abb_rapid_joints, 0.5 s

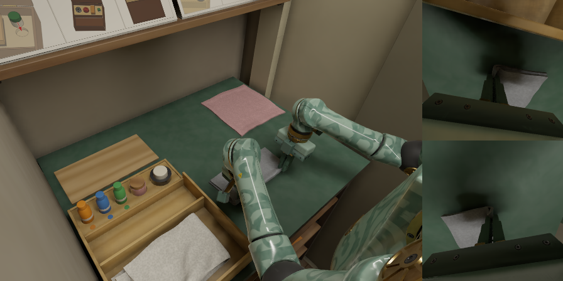R joints 17 16 -22 97 70 -120 -23, 412 -172 824, 2 18 -98, -100 2 -2, 4. L joints 21 -6 -28 85 51 -118 -21, 415 15 823, 2 -19 -98, 100 -2 2, 4. Torso joints 402. Base. Camera 135 416 1495, 53 -50 -69, -66 -75 4
T_ROB_R: MoveAbsJ [17.1,15.8,-22.0,97.0,70.0,-120.1,-22.8], vmax, fine, tool0;
T_ROB_R: g_MoveTo 3.9;
T_ROB_L: MoveAbsJ [20.8,-6.3,-28.2,85.0,51.2,-118.3,-20.6], vmax, fine, tool0;
T_ROB_L: g_MoveTo 3.5;
Set_torso [402.3];
Set_base [0.0,0.0,0.0];

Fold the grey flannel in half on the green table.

T_ROB_R: MoveAbsJ [17.2,15.7,-22.0,96.3,70.5,-120.4,-22.8], vmax, fine, tool0;
T_ROB_R: g_MoveTo 23.9;
T_ROB_L: MoveAbsJ [21.2,-6.3,-28.0,84.1,52.6,-119.1,-20.2], vmax, fine, tool0;
T_ROB_L: g_MoveTo 23.6;
Set_base [-0.1,0.0,0.0];
